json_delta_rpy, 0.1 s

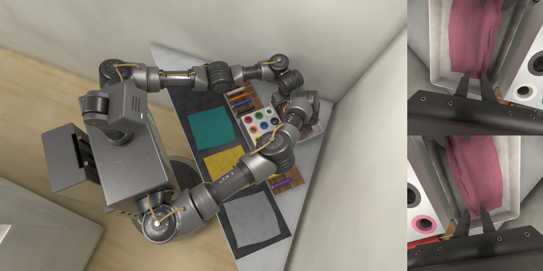R 682 -84 867, 11 0 -99, 99 -1 11, 24. L 684 50 865, 10 0 -99, -99 1 -10, 24. Base. Camera 199 -353 1969, 9 35 -93, 92 -38 -6

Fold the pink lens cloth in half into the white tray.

{"right": {"position": {"x": -1.2, "y": -0.3, "z": -0.2}}, "left": {"position": {"x": -0.5, "y": 0.9, "z": -0.3}}}
